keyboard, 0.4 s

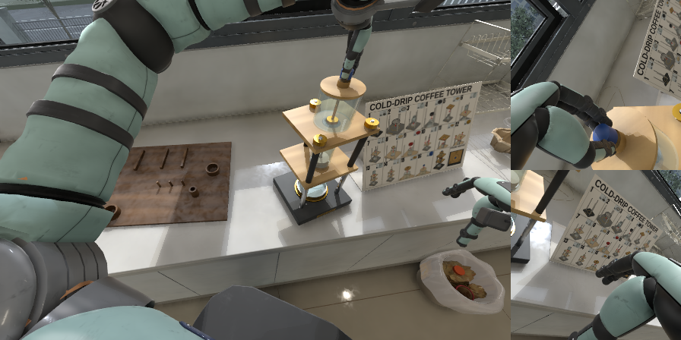R 341 331 160, 0 100 0, 38 0 93, 81, tips 13 -10 103, 18 89 104, 3 90 105. L 169 177 388, 3 100 -1, -37 0 -93, 12, tips 11 -25 104, 22 -48 105, 8 -51 105. Base. Head 22 45. Camera 1384, -3 77 64, 100 4 0

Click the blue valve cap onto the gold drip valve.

L> r6 x12 thumb 1 8 5 index 0 -3 2 middle 0 -4 2
